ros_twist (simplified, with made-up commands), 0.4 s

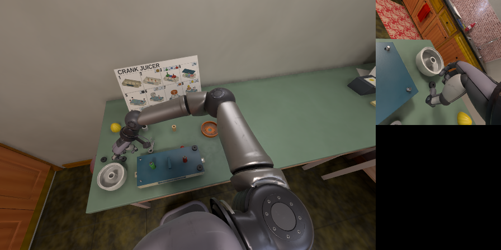R 427 130 78, 0 0 -100, -15 99 0, 23, tips 13 15 91, 14 64 91, 5 37 62, -8 33 55. Base. Head -22 55. Camera 118 -28 634, 53 -21 -82, -37 -93 0

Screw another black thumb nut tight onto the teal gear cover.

twist: {linear: {x: 0.052, y: 0.077, z: -0.077}, angular: {x: -0.01, y: 0.00, z: -0.59}}
gripper: {position: 0.022}
thumb: {thumb_x: 0.000, thumb_y: 0.000, thumb_z: 0.000}
index: {index_x: 0.000, index_y: 0.000, index_z: 0.000}
middle: {middle_x: 0.000, middle_y: 0.000, middle_z: 0.000}
ring: {ring_x: 0.000, ring_y: 0.000, ring_z: 0.000}
cmd_vel: {linear: {x: 0.000, y: 0.000}, angular: {z: 0.000}}
head: {pan: 0.00, tilt: 0.00}
